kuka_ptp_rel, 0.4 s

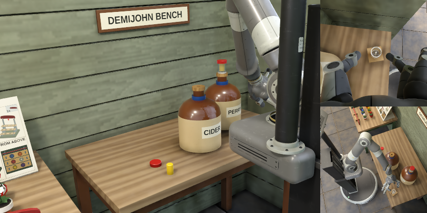R joints -13 30 -39 131 115 -18 42, 452 -317 134, 10 -60 -79, -99 -16 0, 72, tips 0 -49 176, 30 124 157, 0 47 178, -30 125 157. Torso joints 671. Camera -585 755 612, 85 -42 -30, -46 -89 -6

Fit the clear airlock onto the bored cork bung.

PTP_REL {A1 -0.40, A2 1.62, A3 -0.95, A4 -0.24, A5 -1.36, A6 1.71, A7 1.03}
GRIP(72.3)
